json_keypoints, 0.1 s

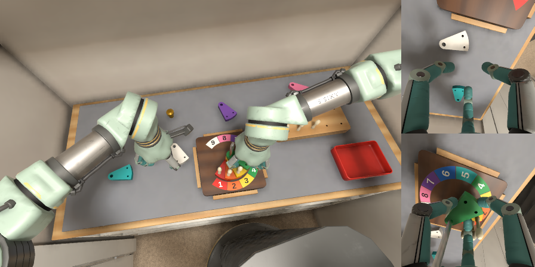R 440 -5 88, 3 3 -100, -94 35 -1, 41, tips 0 -29 146, 24 13 146, -25 14 146. L 512 223 118, 0 0 -100, -84 -54 0, 55, tips 0 36 146, 31 -18 146, -31 -18 146. Base. Camera 284 151 683, 43 -9 -90, -30 -95 -5
{"right": {"points": [436.1, -8.6, 208.1, 468.1, -15.4, 88.6, 411.0, 6.1, 87.7], "thumb": [0.0, -28.9, 146.5], "index": [24.3, 12.8, 146.3], "middle": [-25.4, 14.4, 145.8]}, "left": {"points": [512.1, 223.0, 238.3, 480.5, 202.6, 118.3, 543.6, 243.4, 118.3], "thumb": [0.0, 35.8, 146.3], "index": [30.7, -17.6, 146.3], "middle": [-30.8, -17.8, 146.4]}, "base": [0.0, 0.0, 0.000]}

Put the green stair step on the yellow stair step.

{"right": {"points": [436.8, -8.8, 207.9, 462.3, -13.4, 88.4, 418.0, 3.5, 87.7], "thumb": [0.0, -27.4, 146.0], "index": [23.3, 11.8, 145.8], "middle": [-24.4, 13.0, 145.3]}, "left": {"points": [512.1, 222.9, 238.3, 480.5, 202.5, 118.3, 543.7, 243.3, 118.3], "thumb": [0.0, 35.2, 146.2], "index": [30.6, -17.4, 146.3], "middle": [-30.2, -17.5, 146.3]}, "base": [0.1, 0.2, 0.000]}
